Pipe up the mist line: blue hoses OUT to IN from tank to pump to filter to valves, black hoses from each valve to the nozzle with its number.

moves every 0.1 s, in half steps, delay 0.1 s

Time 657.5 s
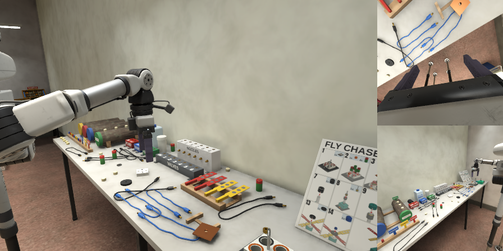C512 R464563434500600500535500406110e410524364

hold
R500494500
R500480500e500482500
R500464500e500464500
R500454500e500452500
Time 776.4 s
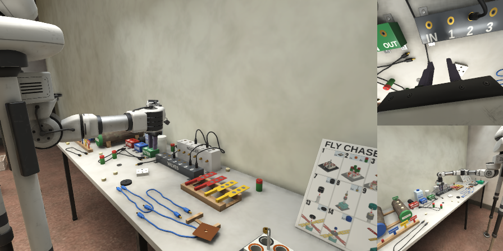C512 R445601571487599489565500424032e459545489

R472506517475510531500
R468508520477510529500
R466514520481510526500
R468524516486506518500
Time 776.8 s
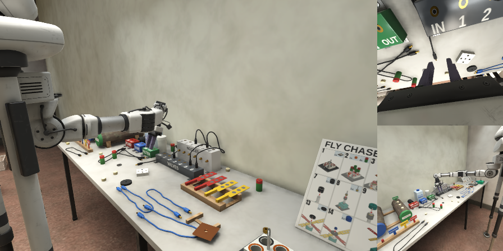C512 R439602575466591475559500419032e448549501

R473530509493504509500
R482522504
R494508501500500500500
hold
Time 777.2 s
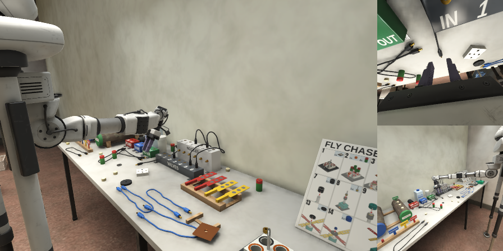C512 R434607577459587472557500418032e444551504

hold
hold
R489518491498500502496
R476536481496500504500
R467554476495498509500
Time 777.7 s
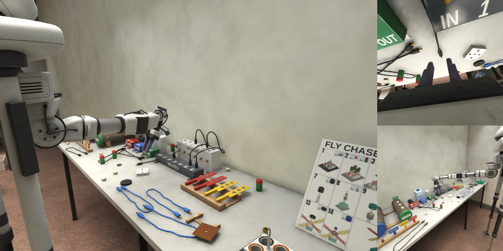C512 R432609576459586471558500418032e445554503

R469558475495498509500
R476556483497498506500
R487546489
R496530496
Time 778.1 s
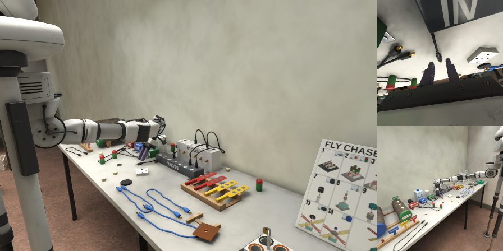C512 R427620572455583468559500419028e445561501

R500520498
R500510500
R500504500
hold
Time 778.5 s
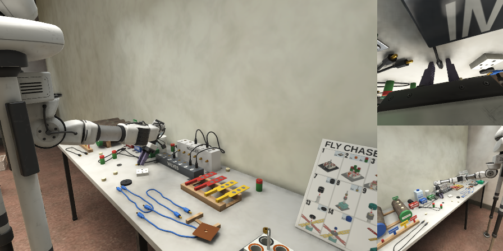C512 R427623571455583468559500419028e445563501

R500502500500500500472
hold
hold
hold
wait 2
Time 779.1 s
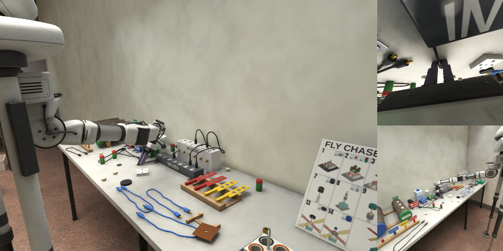C512 R427623571455583468559500419013e445563501

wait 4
R498482502e508500497
R500458502
R508428499502500498500
R514408498504500496500
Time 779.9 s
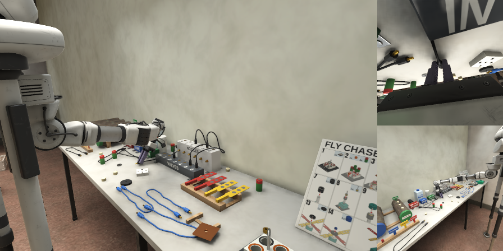C512 R427618571455584468559500419013e447561500

R524398497509500487500
R532400498516500478500e543426471
R536408498519498472500e544414461
R538418496521498469500e538420463
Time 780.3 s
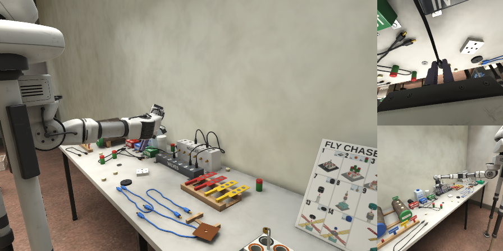C512 R432598571465590475559500419013e455547494

R542430495523500469500e535440458
R550438494525500469500e535448452
R558444493525498469500
R565454490523498469500
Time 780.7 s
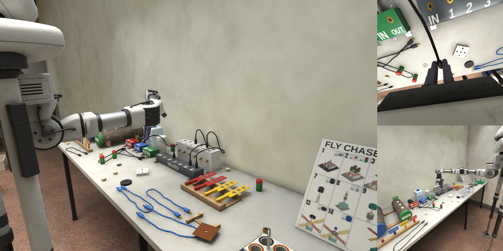C512 R441584570486599490559500419013e462536485

R571462490522500467500
R573470488524500467500
R575478487524498467500e527472436
R577484487525498469500e525482439
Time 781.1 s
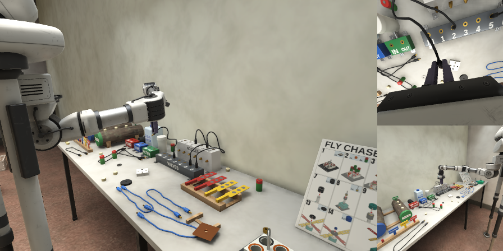C512 R455577568509599507560500420013e467530474

R579488487523498469500e523498441
R579488487525500469500
R579490487524500467500
R579490487524500467500
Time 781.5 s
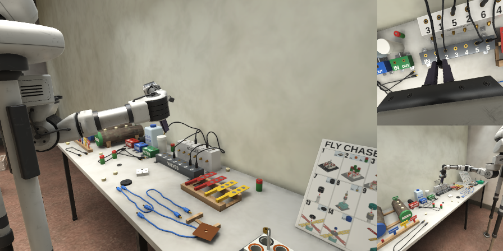C512 R471574565530593523560500420013e472530461

R579490487524498467500
R579490485525498469500e513504440
R579490485525498469500e511506440
R581492487525500469500e509512443
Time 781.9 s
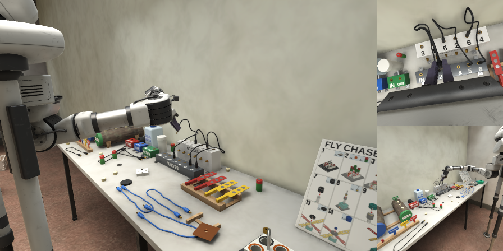C512 R487572562549578538561500421013e474531449

R587504490525500469500e508526449
R592518497523500471500e506534463
R583542506516500478500
R566558514510498485500
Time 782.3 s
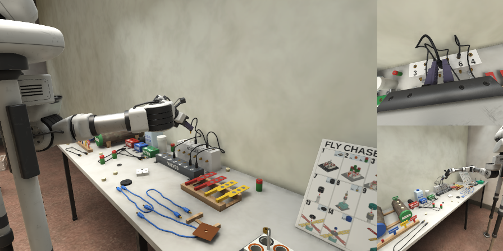C512 R505574561563560549561500421013e476537441

R542560519
R526548517
R511526511
hold
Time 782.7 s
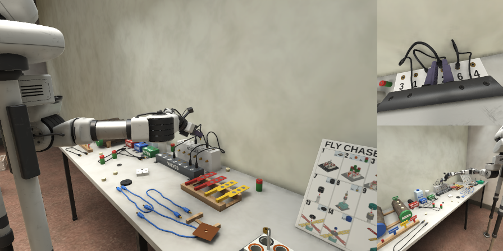C512 R513585564565555552562500422013e476545444

hold
hold
hold
hold
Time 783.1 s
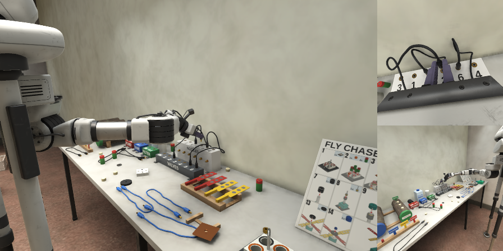C512 R513585564565555552562500422013e475545444

hold
hold
R496512504504500498500e499508506
R493522511505500495500e498518504
R493526509e499518506
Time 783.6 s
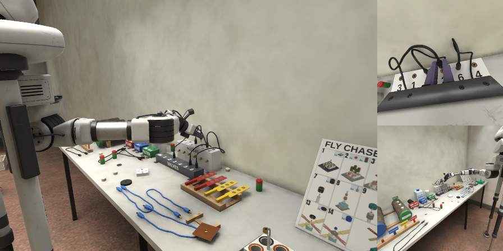C512 R513586565566554552562500422013e475546444

R496524504e499518506
R504510496e500506498
R507506489e501502488
R511500487e501502488
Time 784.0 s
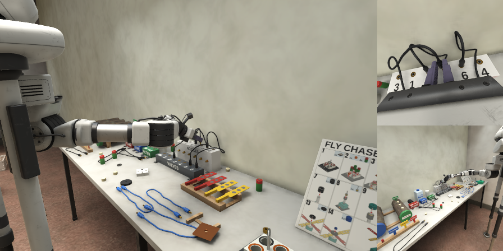C512 R513590565566553553562500422013e475548444

R511500489e501500490
Re501496492
R502500498
R495498505
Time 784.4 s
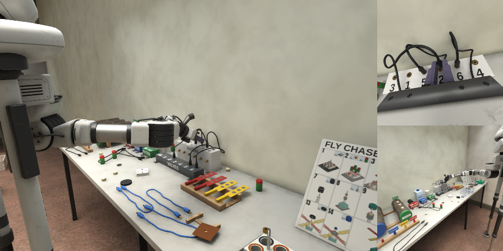C512 R514590563566553553562501422013e475548442

R493500509
R495504507
R498506502
R500508500
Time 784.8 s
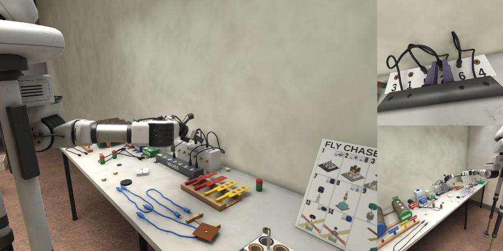C512 R513590565566553553562500422013e475548443

R500510500
R500512500
R500512500
R500512500
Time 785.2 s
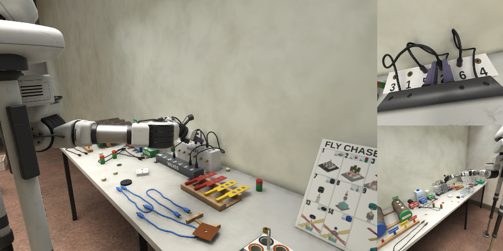C512 R513591565567552553562500422013e475550443

hold
hold
R500522500496502504500
R500534498497502506500
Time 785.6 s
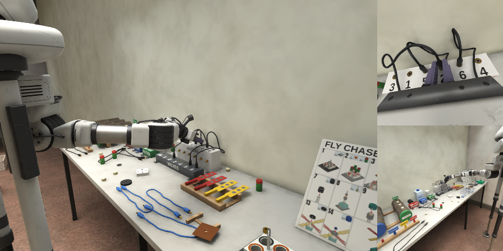C512 R513592565567552553562500422013e475550444

R498544498495500507500
R498550498495500509500e498508504
R498556498491500509500e499504506
R498558498491500511500
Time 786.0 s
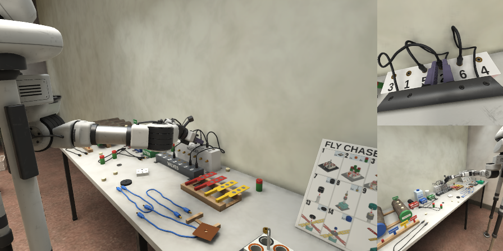C512 R513593565567551554562501422013e475551444

R498560498
R498554498
R498536498491502509500
R498520500493502507500
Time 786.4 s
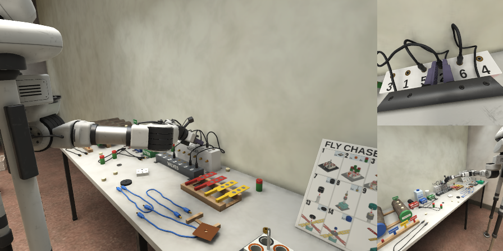C512 R513594565567552554562501422013e475552444

R498508500495500505500
R500500500498500502500
R500498498
hold
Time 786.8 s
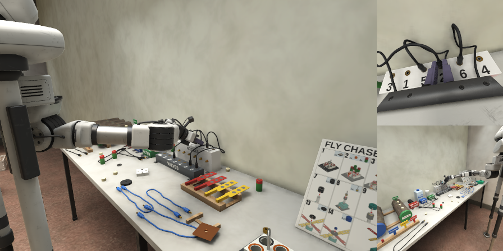C512 R513594565566553553562501421013e475551444

hold
R498498498500500500515
R498500500
hold
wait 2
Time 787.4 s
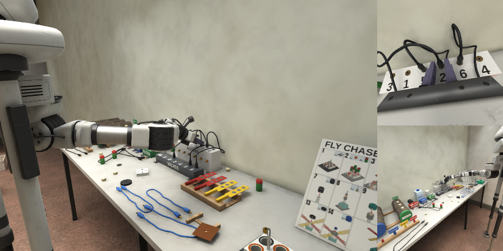C512 R513594565566553553562501422028e475551444

R498498498
R489488489498500500500e501488494
R473478477e504476479
R456464465496500502500
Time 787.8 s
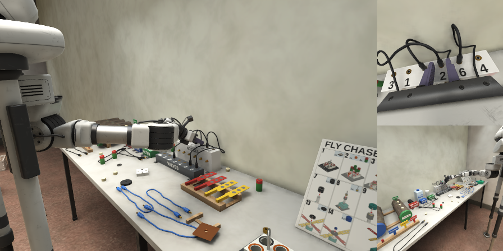C512 R511592563566553553562500422028e475549442

R442456454495500507500
R432448448490500515500e504452463
R427450440482500522500
R422452439479500527500
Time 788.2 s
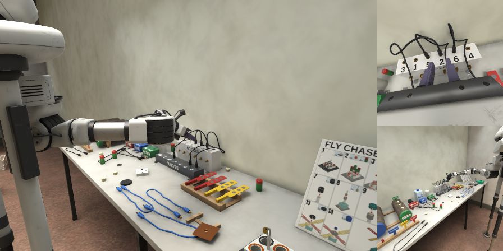C512 R498582552561563548562500422028e476540434

R420454439477500529500e496444480
R418454439475500531500e496446480
R418452437475500531500e494448483
R418452437475500531500e494458485
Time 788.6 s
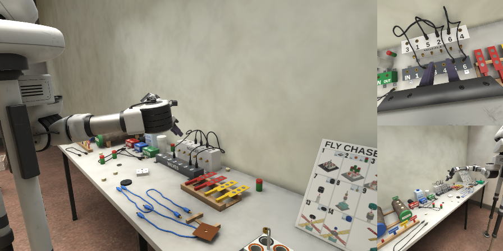C512 R481573540547580537562500422028e475530430

R418454439477500529500e493460489
R427458444481500524500
R438464451486500518500
R454472465
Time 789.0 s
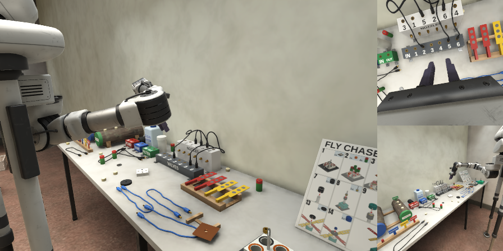C512 R467565528533591526562500422028e474524427

R469482477496500504500
R485490490
hold
hold
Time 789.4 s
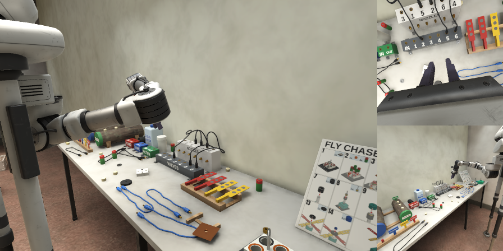C512 R463562525531592525562500422028e473522426

R500502500
hold
B501503500
B502509500
B505519500
B508528500
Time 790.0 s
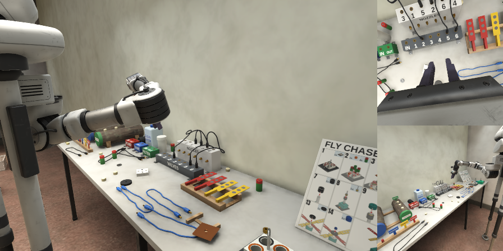C512 R462562527531592525562500422028e471523428

B510534500
B510537500
B510536500
B509531499
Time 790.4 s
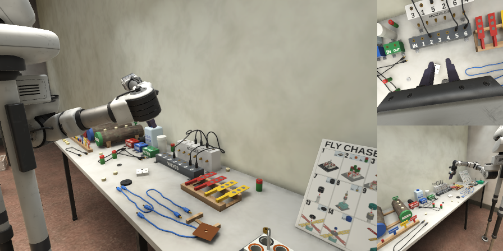C512 R452562538531592525562500422028e462523440

B507523500
B504514500
hold
hold
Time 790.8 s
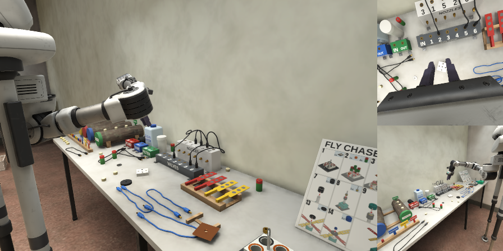C512 R446562545531592524562500422028e457522445

hold
hold
hold
hold
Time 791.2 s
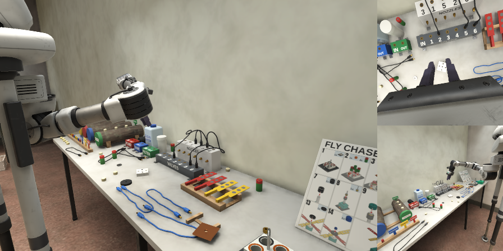C512 R447562544531592524562500422028e457523445

hold
R492510515498498502506
R483520530498494502500
R475530545495484507500
R473532547491474511500
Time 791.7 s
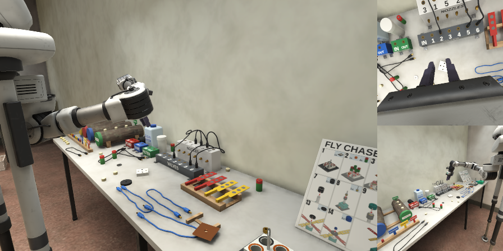C512 R445565548529592524564500423028e458524451

R475532545487470514500
R478528539485468514500
R480524535483466512500e500510548
R482522532483466512500e498506549
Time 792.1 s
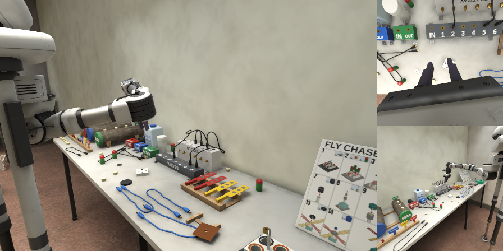C512 R440571557516597520579500439034e459528461

R482520532483466510500
R482522532483468510500
R481522530483468508500
R484522532481468508500
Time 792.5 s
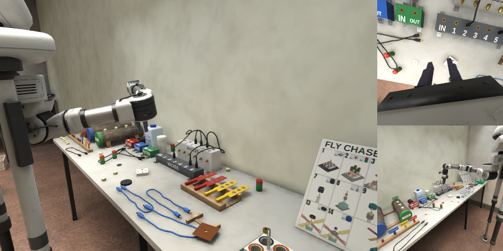C512 R436575563505599511591500459034e458530472

R484522532481466506500
R482522532480466504500
R482522532480468504500
R482522532480468502500e475498565
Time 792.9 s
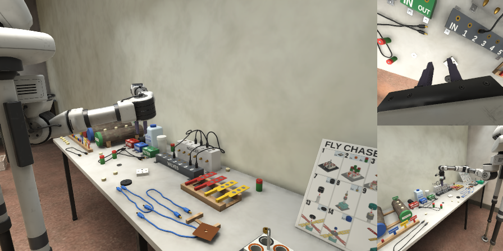C512 R433580570500600497598500481034e454532486

R484522532480468500500
R481520530480466500500
R481522530480466500500e464492569
R484524532482468498500e459480567
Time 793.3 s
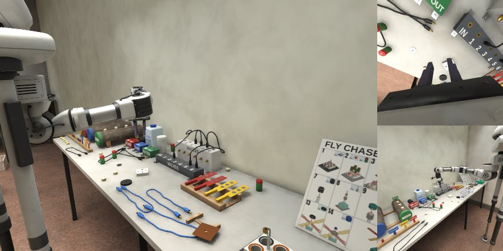C512 R429584576500598483600500504034e448531500

R484522532481468496500e455480566
R483522530481466494500e451484566
R483524530481466494500e449486562
R483524530481468494500e447494561
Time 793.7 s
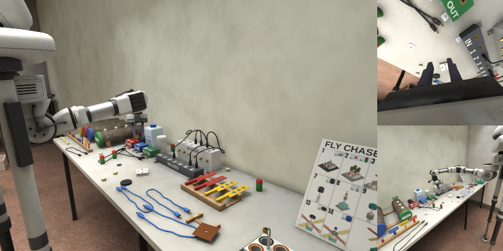C512 R426589583509595470596500527034e438528513

R483526530481468492500e444500557
R483528530483466490500e440500559
R484528532483466490500e438504556
R482532532485468490500
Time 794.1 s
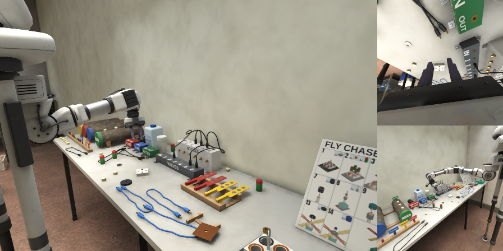C512 R422594589521590462587500549034e426528525

R478542539487470489500
R477550541489474489500
R478548537493484493500
R485540528
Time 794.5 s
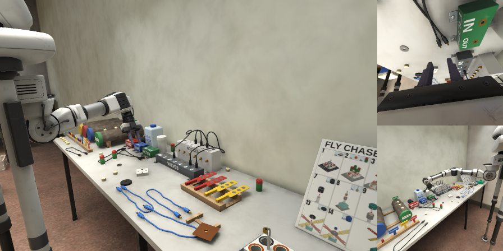C512 R418603596535584459576500565034e414536535

R494524515
R497510506500500500500
hold
hold
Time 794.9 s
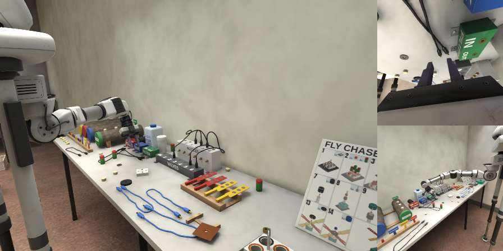C512 R416607599536584459575500566034e410539536

hold
hold
hold
R502500500
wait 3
R510510485500500500487
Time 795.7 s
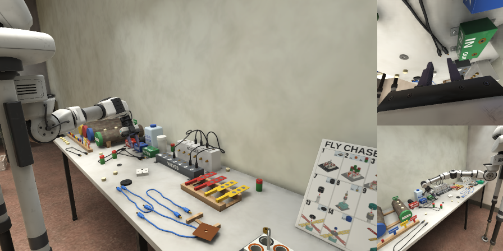C512 R417607599536584459576500566034e410539536

R523520469
R537532455e555496467
R539538451e554498466
R533544458e541508475
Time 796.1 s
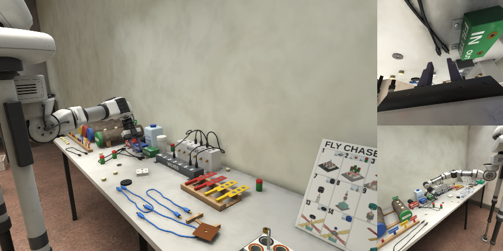C512 R423613591536584459575500566022e420538531

R521546471e528516485
R511544487e507520495
R502538498
R493524509
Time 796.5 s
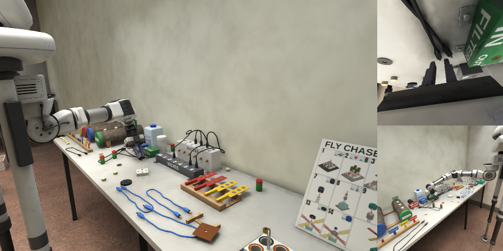C512 R426621588536584459576500566021e423542529

R486512516
R484504518
R486500516
hold
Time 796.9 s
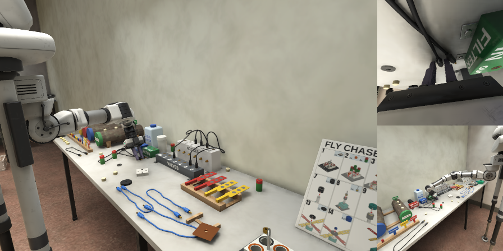C512 R423623591536584459576500565021e419544531

hold
R500500500
R500500500500500500479
hold
